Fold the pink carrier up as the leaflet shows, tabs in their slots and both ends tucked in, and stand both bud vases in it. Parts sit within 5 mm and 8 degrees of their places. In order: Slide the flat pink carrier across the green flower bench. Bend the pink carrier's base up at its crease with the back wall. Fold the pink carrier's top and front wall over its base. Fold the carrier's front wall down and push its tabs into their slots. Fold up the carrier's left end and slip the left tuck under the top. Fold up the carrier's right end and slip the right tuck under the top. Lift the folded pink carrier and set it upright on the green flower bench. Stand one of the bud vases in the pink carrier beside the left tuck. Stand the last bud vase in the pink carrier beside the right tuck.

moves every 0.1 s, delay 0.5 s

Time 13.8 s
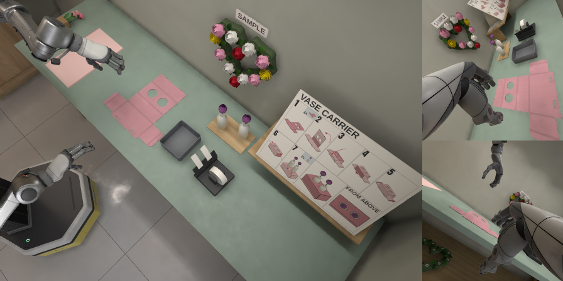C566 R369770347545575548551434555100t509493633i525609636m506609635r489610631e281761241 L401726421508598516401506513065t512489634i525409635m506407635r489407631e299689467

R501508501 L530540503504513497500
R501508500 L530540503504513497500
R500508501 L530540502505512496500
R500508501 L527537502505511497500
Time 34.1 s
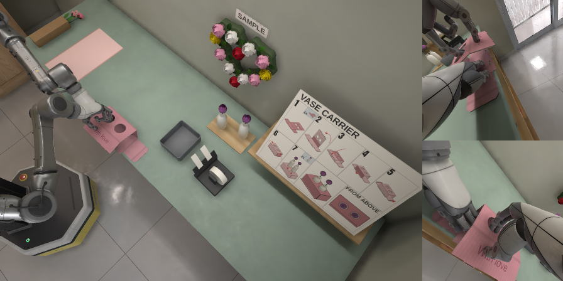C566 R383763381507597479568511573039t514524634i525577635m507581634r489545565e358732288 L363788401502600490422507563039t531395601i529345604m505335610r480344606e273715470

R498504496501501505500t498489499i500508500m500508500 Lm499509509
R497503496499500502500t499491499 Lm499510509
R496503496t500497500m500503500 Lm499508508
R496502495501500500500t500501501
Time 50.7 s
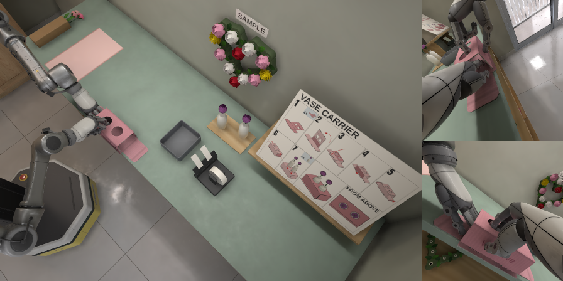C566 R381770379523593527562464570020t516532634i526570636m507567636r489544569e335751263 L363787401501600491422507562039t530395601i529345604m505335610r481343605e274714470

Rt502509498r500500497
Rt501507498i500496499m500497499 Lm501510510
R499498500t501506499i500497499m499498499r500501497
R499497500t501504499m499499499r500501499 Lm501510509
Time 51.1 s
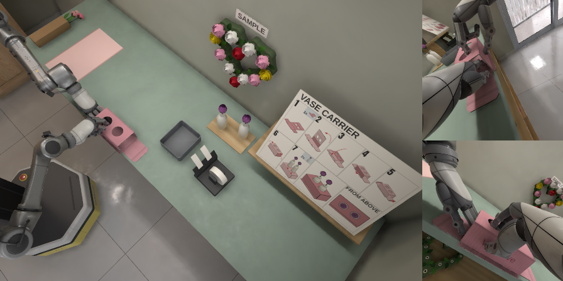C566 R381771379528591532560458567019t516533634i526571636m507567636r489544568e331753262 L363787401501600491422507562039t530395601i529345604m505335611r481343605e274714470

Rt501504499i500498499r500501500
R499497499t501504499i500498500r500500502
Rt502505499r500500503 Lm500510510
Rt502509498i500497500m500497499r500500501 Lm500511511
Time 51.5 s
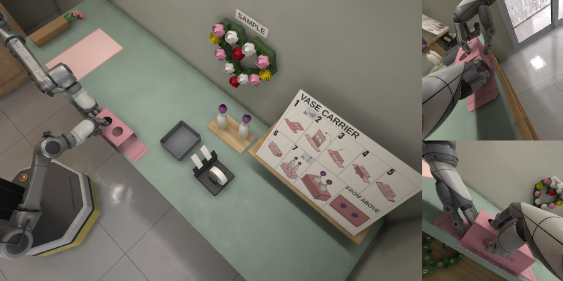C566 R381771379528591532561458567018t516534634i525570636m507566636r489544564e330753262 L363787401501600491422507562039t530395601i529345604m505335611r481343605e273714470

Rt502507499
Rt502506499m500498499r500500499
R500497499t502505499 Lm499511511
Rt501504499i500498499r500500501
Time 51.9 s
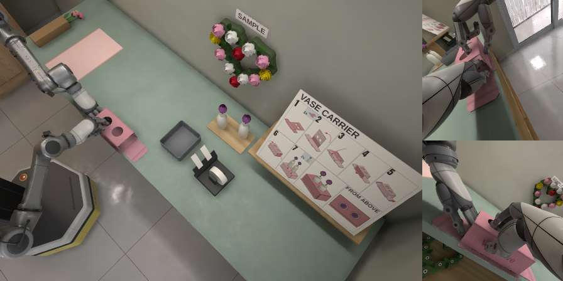C566 R381770379528591532561458568020t516532634i525571636m506567636r489545564e331753262 L363788401501600491422507562039t530395601i529345604m506335610r481343605e274714470

Rt501503499 Lm499510511
R499497499r500499502
Rr500499502 Lm500510510
Rt501505499
Rt501502500i500499500m500499500r500501500 L496502501500500501500m499509509
Rt500499500i500501500m500501500r500501499 L492500504498500498500
L481496515
Ri500502500m500501500r500500499 L470491526501501502500
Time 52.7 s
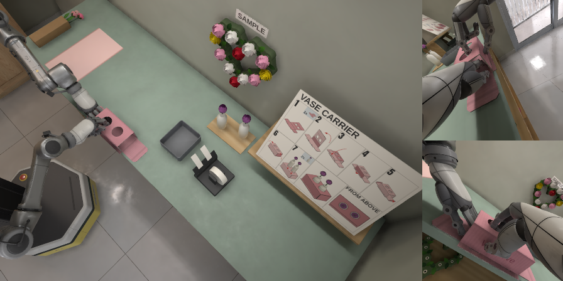C566 R381770379528591532561458568021t515531634i525570635m507566636r489544566e331753262 L363787401501600490422507562039t530395601i529345604m505335611r481343605e273714470

R499491498t500499500m500501500 L465483527502502503500m500506506
R498482497t500498500i500503500m500503500e511493498 L465474520502503503500m500504504
R504478498496500503500t499494500i500506500m500508499r500500501e526485503 L472471505500499499500m501494494
R513479500491500508500t499492500i500508500m500513499r500499503 L480473490498493495500
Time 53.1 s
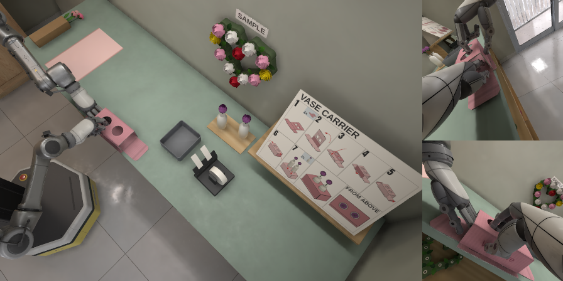C566 R381770379528591532560458568023t515530634i525570635m507567636r489545567e331753262 L361787403504599488422511562038t530395601i529345604m504338614r481343605e271715471

R520486502487500512500t498490500i500510500m500513499r500499504 L485476481497489492500m500493492
R524493502486500512500t498490500i500510500m500511500r500499504 L488477478497487489500m500496495
R526497501487500512500t498490500i500511500m500509500 L488478477496487488500
R525497501487500511500t498490499i500511500m500509500 L488479478496487488500
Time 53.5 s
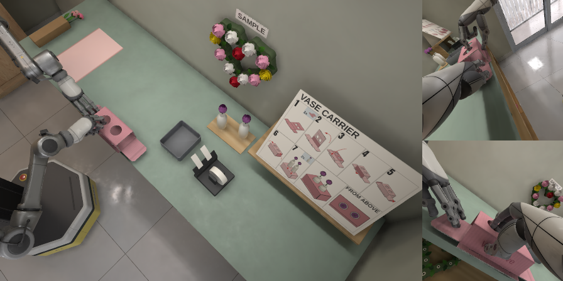C566 R381765378528591532561458568027t515528634i525573636m507570636r489545566e333752261 L347779413502599490424508564035t530396601i529345604m504344621r481343605e259703479

R516497500491500508500t498489499i500511500m500510500 L492485485498490492500
R506497499t498489500i500511500m500511500 L497493493
Rt498489500i500511500m500511500
Rt498489500i500510500m500511500
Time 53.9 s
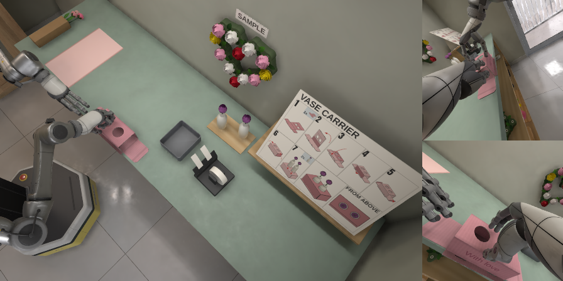C566 R390761379513598514565481573053t513516635i525585636m507585635r489543570e349741268 L341769405517598487416522550039t530396601i529345604m505336611r481343605e244711476

Rt498490499i500507500m500511500 L499499499
Rt499492499i500504500m500509500
R499500499i500504499
R499501499
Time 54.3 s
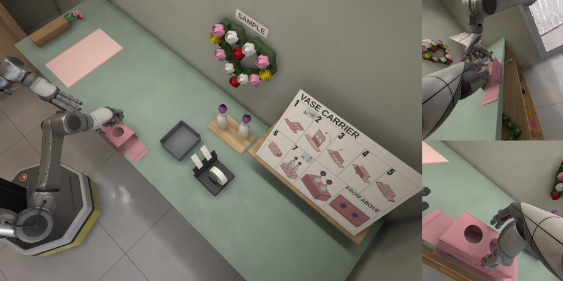C566 R395760379503600504566495575080t511503634i526600636m507598635r489543571e358733274 L339764400528595487414531540039t530396601i529345604m505335610r481343605e233724469

hold
hold
hold
Lt500501501i500501501
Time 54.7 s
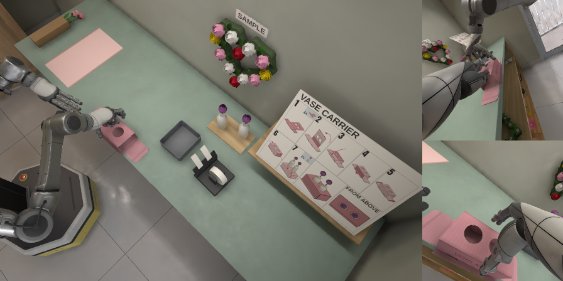C566 R395760379503600504566495575104t509490633i526610636m507611635r489543571e358733274 L339764400528595487414531540039t530396601i529345604m505335610r481343605e233724469

Lt496516516i499508510m500505505r500501501
Lt489551533i498518518m501516515r502509509
Lt483587533i496534526m501529519r505518515
Lt483595515i497534521m502536517r506533521
Lm501535511r505527515
Lt495534495i499510504r503517508
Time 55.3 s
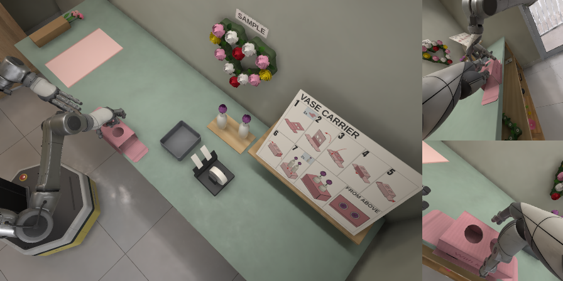C566 R395761379503600504566495575104t509489633i525609636m507612635r489543571e357733274 L339764400528595487414531540040t530396602i529346605m505335610r481343605e233724469

Lr501512504
Lm500503500
R500499498500499500500 Lr500505501
R502499497
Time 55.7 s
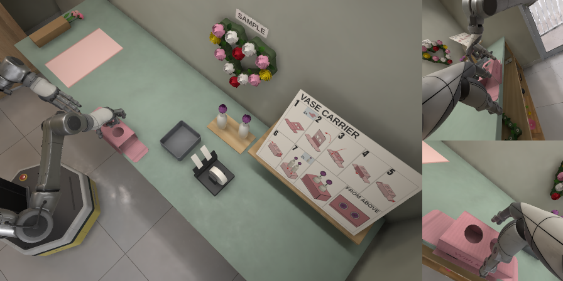C566 R395761379503600504566495575104t509489633i525609636m507612635r489543571e357733274 L339764400528595487414531540097t512489637i525382633m506371632r487370625e233724469

R503499496500498499500
hold
hold
hold
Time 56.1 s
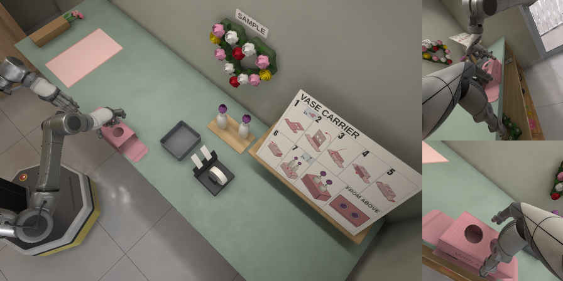C566 R395761379503600504566495575104t509489633i525609636m507612635r489543571e357733274 L339764400528595487414531540104t509510633i525388635m506387636r488386631e233724469

R499517499t501505501i500501500m500497500 L499501496500498498500t501495501i500505501m500503500r500504500
R499533499t501507501i500497500m500494500 L499502493499496497500t501492501i500508501m500507500r500507500
R499529498i500494500m500491500 L499503492499495496500t502490500i500511500m500509500r500509500
R499516498t501504500i500492499m500495500 L498503492500495496500t502490500i500510500m500510500r500510500
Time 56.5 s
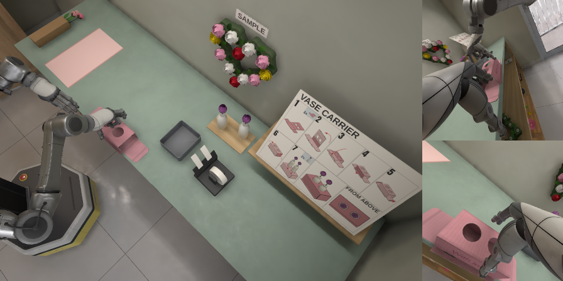C566 R396761378504600504565495576104t509489633i525609636m507612635r489543571e358732273 L339764400528595487414531540104t509510633i525388635m506387635r488387631e233724469

R499506499t500499500i500503500m500495500 L498503492500495496500t502490500i500510500m500510500r500511500
Rt500505501i500501500m500499500 L499503492499495496500t502490500i500510500m500511500r500511500
Rt500512502i500495501m500496500r500501498 L500504492499494496500t502490500i500511500m500511500r500511500
R500500499500499500500t501520502i499486502m500493500r500500497 L499504491499494496500t502489500i500510500m500511500r500510500
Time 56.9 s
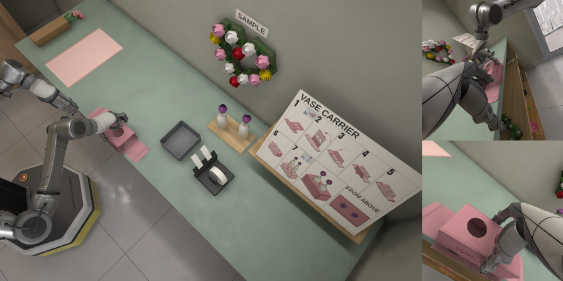C566 R396770378504600504565495576096t510495634i525607636m507608635r489543571e355735273 L339765399531594487413533537094t510503634i524395636m506392635r488392631e231728466

R500498501500493500500t500520502m500492500r500500497 L499503492499495496500t502490500i500510500m500511500r500510500
R501497504500486500500t500519501i500489501m499490500r500500497e515484496 L499503492500495496500t502491500i500511500m500511500r500511500
R502496505500482500500t500519501r500500497e518479495 L499503492500495496500t501491500i500511500m500511500r500511500
R501497505500481501500t500519501r500500497 L499503492499495496500t501491500i500506500m500511500r500511500
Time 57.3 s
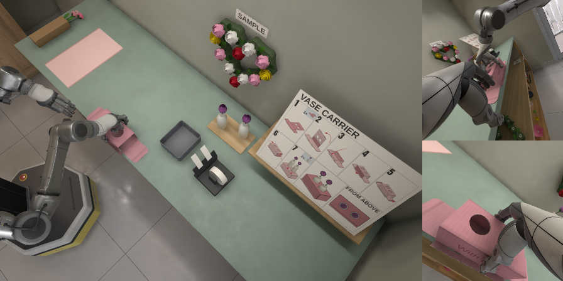C566 R396772378504600504565494576094t510495634i525608636m507604635r489543571e354737272 L339766396537592488413539530068t512491634i524408636m506405635r488406631e226737457

R500497505501481501500t500519502m500491500r500501497 L499503492499495496500t501491501i500506500m500505500r500505500
R500498505501481500500t500519501r500501497 L498503492499495496500t500498500i500504500m500505500r500505500
R501498505500481500500t500519501r500501497 L498503492500495496500t500497500m500503500
R501499505500482500500t500519501r500501497 L499503493500495496500t500496499i500503499m500503499
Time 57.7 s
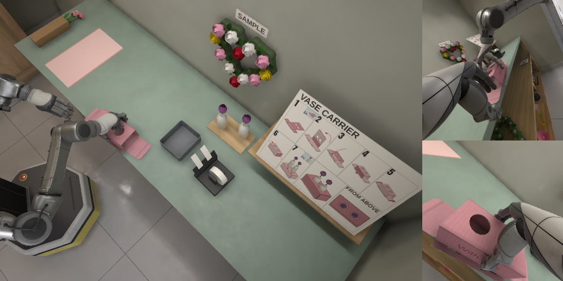C566 R396772379504600504554495584089t510498634i526604636m507603635r489544567e357734271 L339768393543590491413544522042t514479634i524422636m506420635r488420631e221745447

R500500505501481501500t499518501 L499504493499495496500t500499500i500501500m500501500
R501502504501483501500t499518501r500501499 L498504492499495496500t500499500
R501500502500490500500t499519501r500501499 L499503492499495496500
R499500500500496500500t499519502i499492502 L499503492499495496500
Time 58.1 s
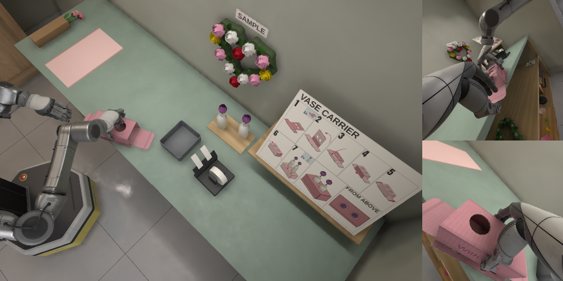C566 R396772382502600505528495596089t510498634i526604635m507603635r489545563e363726271 L339769390549587493414549515026t515471634i524429636m506428636r488428631e216751435

Rt499519502 L499503492499495496500
Rt499519502i499491502 L502506493500495495500
Rt499519501 L514520496500496492500
Rt499519501 L527533497499499489500
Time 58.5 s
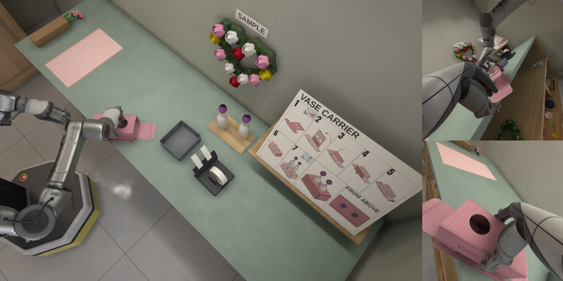C566 R397772384500600505503495600089t510498634i526603635m507603635r489546560e368718274 L339771387554584496416554508022t515469634i524431636m506430635r488430631e211756422

Rt499518501 L537526498499500492500
Rt499518501 L541509498
Rt499518501 L528500499
Rt499518501
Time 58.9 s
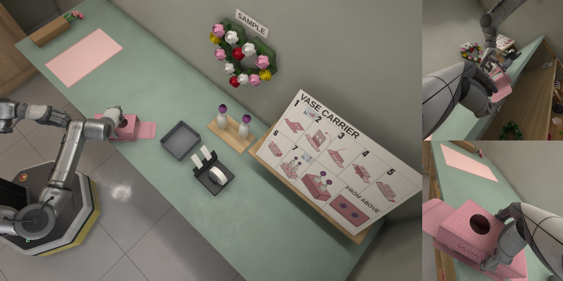C566 R397772384500600506501494600090t510498634i525605636m507603635r489546560e369717274 L341773384560580499420560502022t515468634i524431636m506430636r488430631e207759407

Rt499519501
Rt499519501
Rt499519501 Lt500499500i500503500m500502500r500501500
Rt499519501 L500499499t501495500i500506500m500505500r500504500
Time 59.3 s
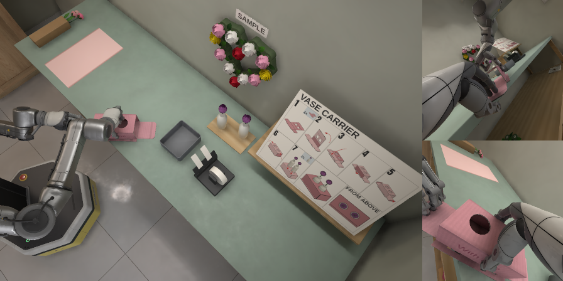C566 R397772384500600506501494600089t510498634i526605636m507603635r489546560e369717274 L357782383567574499426567501022t515468634i524431636m506430636r488430631e217764391

Rt499519501 L500499498i500506500m500505500r500504500
Rt499519501 L500499499500500501500t501495500m500505500r500505500
Rt499519501 L500499499500500502500t500494498i500504498m500502499r500506500
Rt499519501 L501499500500500506500t501487496i499507497m500503498e510500528
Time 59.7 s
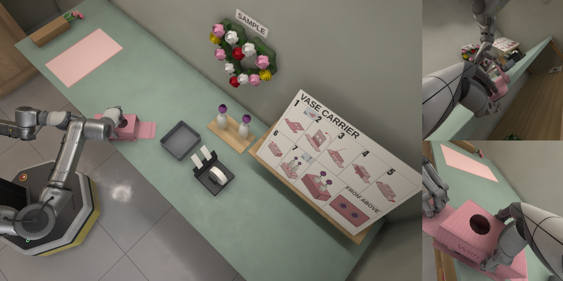C566 R397772384500600506501494600089t510498634i525605636m507602635r489546560e369717274 L357782383567574499426567501021t515468634i524431636m506430636r488430631e219765391

Rt499519501 L502498500501500510500t502482494i499508497m500505497
Rt498519501 L502497500501500513500t501484494i499508497m500506497
Rt498519501 L503498500500500515500t500486496i499509497m500506498r500502500
Rt498519501 L503498500500500516500t500488496i499510497
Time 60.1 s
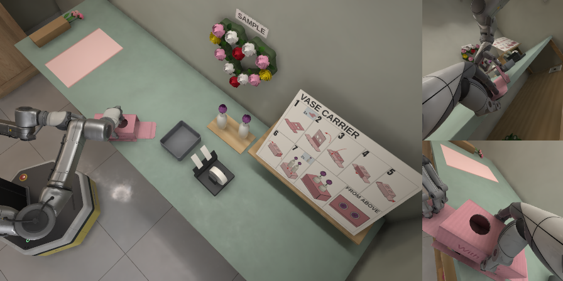C566 R397772384500600506501494600089t510498634i526605636m507602635r489546560e369717274 L358782383566575499425566501015t516466635i525436636m506434636r489435631e220765392

Rt498519501 L503498500501500517500t501486495i499509497m500504499
Rt498519501 L504499500501500517500t501485495
Rt498519501 L504499500501500517500t501484494
Rt498519501 L504499500501500517500t501484494
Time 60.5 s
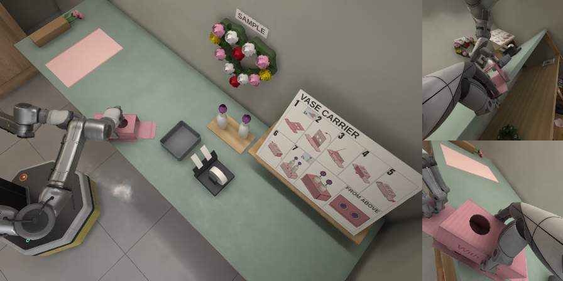C566 R397772384500600506501494600089t510498634i525604636m507602635r489546560e369717274 L358781383555584499416555501008t517461633i525437635m507435634r489439631e225764405

Rt498519501 L505499499501501517500t501484495i499507498e541494512
Rt498519501 L507498499501501519500t501485495
Rt498519501 L508496499501500518500t501485495i499506498
Rt498519501 L506495499501500512500t501486495i499504498m500499500
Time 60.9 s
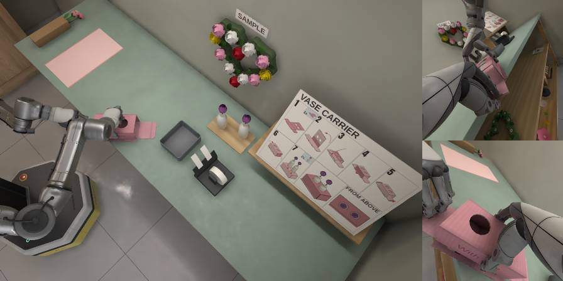C566 R397772384500600506501494600089t510498634i525604636m507602635r489546560e369717274 L359780383535594499406535500009t516463634i525439634m507438634r489441631e238763416

Rt498519501 L504495500t501487496i499501500
Rt498519501 Lt501489496
Rt498519501i500490501 Lt501486495
Rt498519501 Lt501486495
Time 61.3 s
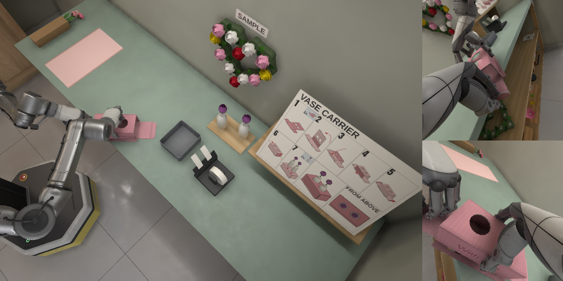C566 R397772384500600506501494600089t510498634i525604636m507602635r489546560e369717274 L360779383511599499401511501007t516464634i524442634m507439633r489441631e253761421

Rt497519501 Lt501485495i500502499m500502500r500502500
Rt497519501 Lt501485495r500501500
Rt497519501 L499499500500500497500t501489497i501498501m500499501r500498500
Rt497519501 L496497500500500493500t500497499i501491502m500495501r500493500
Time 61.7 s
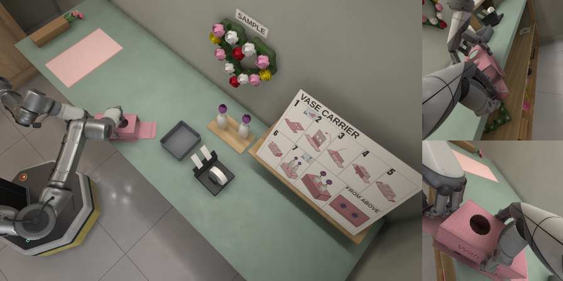C566 R397772384500600506501494600089t510498634i525604636m507602635r489546560e369717274 L361778383504600500400504501006t516464634i523445633m507439633r489441631e261760421

Rt497519501 L493492500500500489500t499503501i501487503m500492502r500491500
Rt497519501 L492486500500500485500t499505500i501488502r500492500
Rt497519501 L490481500499500482500t499505501
Rt497519501 L486480500499500481500
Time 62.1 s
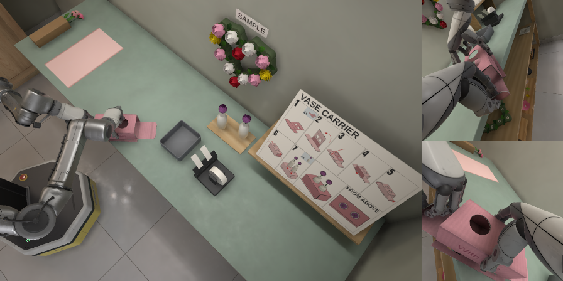C566 R398772384500600506501494600089t510498634i525603636m507602635r489546560e369717274 L361778383504600500400504501004t516463634i523446632m507440633r489442631e261760421

Rt497519501 L477488500499500482500
Rt497519501 L469499500500500483500t500499500
Rt497519501 L468512501500500484500
Rt497519501 L473521500499500486500
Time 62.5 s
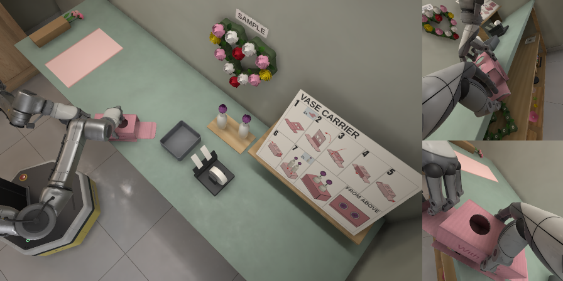C566 R397772384500600506501494600089t510498634i526603636m507602635r489546560e369717274 L359774383521598500402521501018t516467634i525433635m507432635r489432631e252761421

Rt497519501 L484517499499500491500e463496482
Rt496519501 L494508499e487498494
Rt496519501 L499502500e499500500
R500500500t496519501 Le501501500
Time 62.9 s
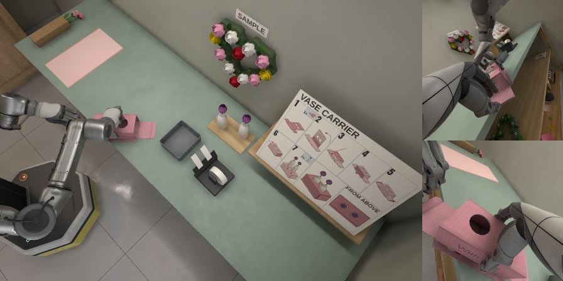C566 R397772384500600506501494600089t510498634i526603636m507602635r489546560e369717274 L350770383545589500411545501020t515468635i525431635m507432635r488431631e231762418

Rt496519501
Rt496519501
Rt496519501 L500501500500500499500t501497500i500501500m500502500r500501500
Rt496519501 L501511500500500495500t501494500i500504500m500505500r500505500
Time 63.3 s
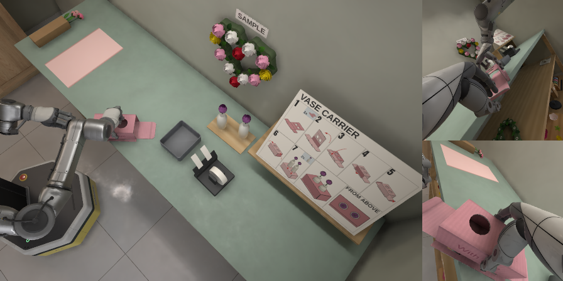C566 R397772384500600506501494600089t510498634i526603636m507602635r489546560e369717274 L345775383554584499416554501020t516468635i525431635m507432635r488431631e215761411

Rt496519501 L502521499500500490500t501494500i500504500m500505500
Rt496519501 L504525499500500485500t501494500i500505500m500506500r500505500
Rt496519501 L507524499500500483500t501495500i500505500m500506500r500505500
Rt496519501 L514516498500500489500t501495500i500505500m500506500r500505500
Rt496519501 L522505498499500495500t501495500i500505500m500506500r500505500
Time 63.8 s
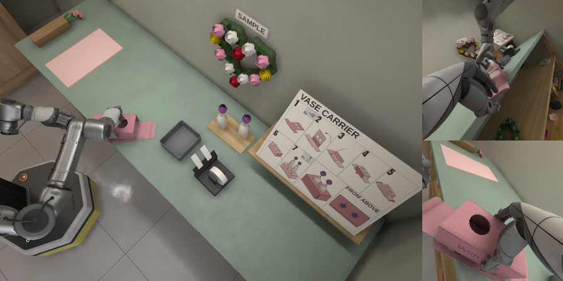C566 R397772384500600506501494600089t510498634i526603636m507602635r489546560e369717274 L345776383555584499416555501019t516467635i525432635m507432635r488431631e214761410

Rt496519501 L523496500t501496500i500505500r500505500
Rt496519501 L518493500i500505500r500504500
Rt496519501 L511489499500500501500t501494498i499503499m500498501
Rt496519501m501492500 L508486499500500502500t501494498m500495502
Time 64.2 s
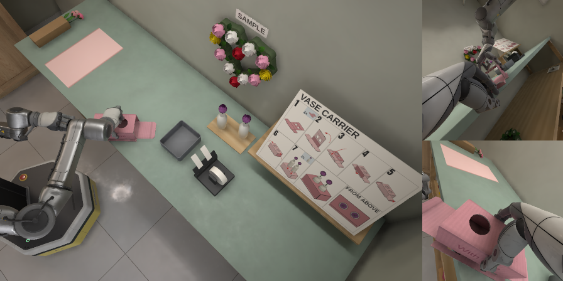C566 R397772384500600506501494600089t510498634i526603636m507602635r489546560e369717274 L348784383570571499429570501005t517459635i525437635m507439636r489438631e209762382

Rt496519501 L508485499500500503500
Rt496519501 L508486500500500503500t501493498i500501500
Rt496519501 L509486500500501503500t501493498i500502500e514502541
Rt495519501 L509483500500501503500e517501541
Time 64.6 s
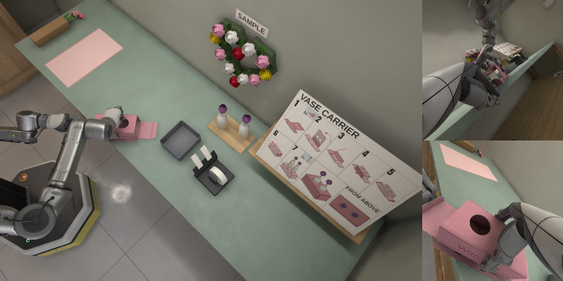C566 R398772384501600506501494600089t510498634i525603636m507602635r489546560e369716274 L356784383573568499432573501000t517457635i525443636m506451633r489446631e217764377

Rt495519501 L512484500e520501531
Rt495519501 L511487499e519501520
Rt495519501 L498490499i500502499e503499511
Rt495519501 L482492500e485497505
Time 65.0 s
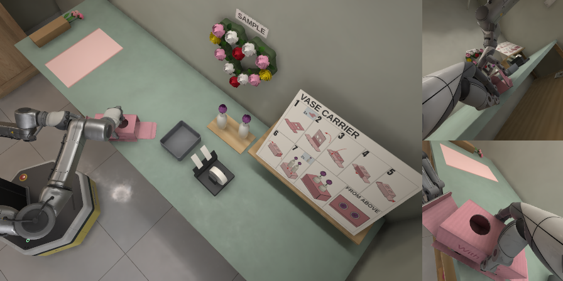C566 R397772384500600506501494600089t510498634i525603636m507602635r489546560e369717274 L359779383571570499430571500000t518455635i524443635m506448634r489445631e220765387

Rt495519501 L473489500e478495506
Rt495519501 L473486500i499502499e479494509
Rt495519501 L484490500e489496507
Rt495519501 L495496500
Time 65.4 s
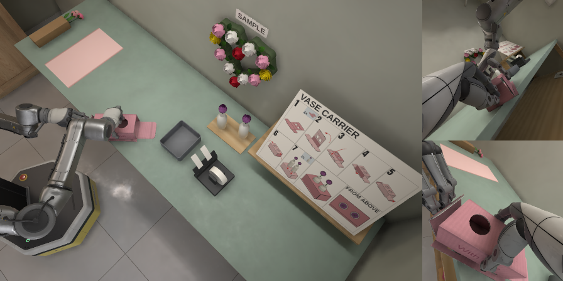C566 R397772384500600506501494600089t510498634i526603636m508602635r489546560e369717274 L364773383569572499428569500000t518455635i525443636m506447634r489445631e227765400

Rt495519501
Rt495519501
Rt495519501
Rt495519501 L499499500
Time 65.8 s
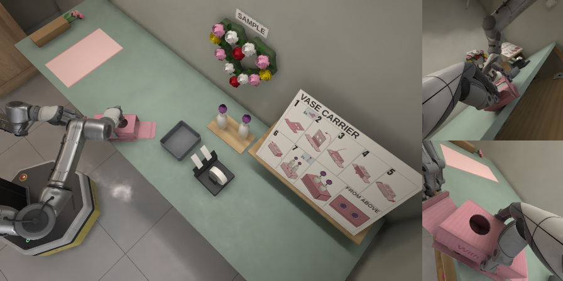C566 R397772384500600506501494600089t510498634i526603636m508602635r489546560e369717274 L355768383569572499428569501000t518454634i525443635m506446635r489445631e218763403

Rt495519501
Rt495519501
Rt495519501
Rt495519501
Rt495519501
Rt495519501
